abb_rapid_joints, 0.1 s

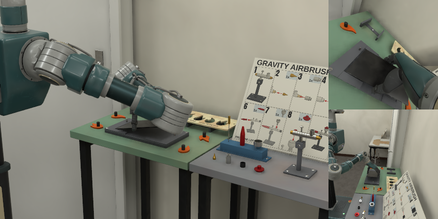R joints 52 50 -67 125 33 -82 62, 483 -107 42, -1 -4 -100, 99 11 -1, 96, tips 19 -6 124, 20 107 124, 4 103 125, -12 105 121, -28 111 98. Torso joints 704. Base. Camera -880 -1312 683, 74 60 -31, 63 -78 0
MoveAbsJ [51.8,49.8,-66.8,125.4,33.1,-82.2,62.1], vmax, fine, tool0;
g_MoveTo 95.9;
Set_thumb [19.3,-6.0,124.0];
Set_index [20.0,107.1,123.5];
Set_middle [4.4,102.7,124.9];
Set_ring [-12.4,104.8,121.1];
Set_little [-28.4,111.2,97.5];
Set_torso [704.1];
Set_base [0.0,0.0,0.0];

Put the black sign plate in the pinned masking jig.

MoveAbsJ [51.5,49.3,-67.7,125.3,31.2,-82.7,61.8], vmax, fine, tool0;
g_MoveTo 80.9;
Set_thumb [17.7,5.2,125.7];
Set_index [20.0,105.6,123.8];
Set_middle [5.3,97.1,125.6];
Set_little [-28.3,111.2,97.7];
Set_base [-0.1,0.0,0.0];
